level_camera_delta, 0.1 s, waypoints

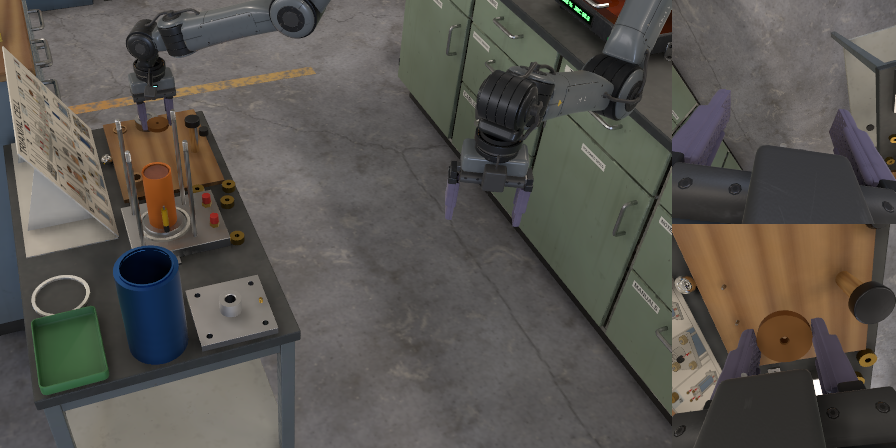R -373 1065 1514, 0 100 0, 93 0 36, 49. L 262 811 933, 0 100 0, -99 0 11, 94. Base. Camera 1191, 3 67 74, 100 -4 0

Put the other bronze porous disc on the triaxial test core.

R500488500499500500491 L500500500 B500500500
